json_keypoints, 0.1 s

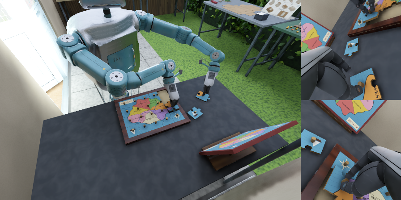R 545 14 62, 0 0 -100, 82 -57 0, 2, tips 16 33 125, 16 56 126, 7 44 68. L 632 246 50, 0 -1 -100, -40 92 -1, 16, tips 15 -25 125, 15 -69 125, 6 -43 74. Base. Camera 796 -450 677, -45 49 -75, 74 67 -1
{"right": {"points": [545.6, 13.4, 181.5, 536.1, 19.8, 61.6, 554.2, 7.2, 61.5], "thumb": [16.0, 32.9, 124.7], "index": [16.4, 55.7, 126.4], "middle": [6.7, 44.1, 68.3]}, "left": {"points": [631.6, 246.6, 169.6, 624.9, 262.3, 49.4, 639.1, 229.5, 49.7], "thumb": [15.1, -25.3, 124.7], "index": [15.1, -68.8, 125.2], "middle": [6.4, -43.4, 73.8]}, "base": [0.0, 0.0, 0.000]}

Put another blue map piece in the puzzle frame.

{"right": {"points": [544.3, 16.1, 173.5, 536.4, 22.3, 53.5, 552.6, 10.6, 53.5], "thumb": [17.0, 38.2, 123.5], "index": [17.0, 49.6, 123.9], "middle": [6.7, 44.2, 68.2]}, "left": {"points": [632.0, 246.8, 159.6, 625.8, 263.6, 39.6, 639.8, 230.9, 39.6], "thumb": [14.8, -24.6, 123.9], "index": [15.0, -68.5, 125.1], "middle": [6.3, -43.6, 74.0]}, "base": [0.3, 0.1, 0.000]}
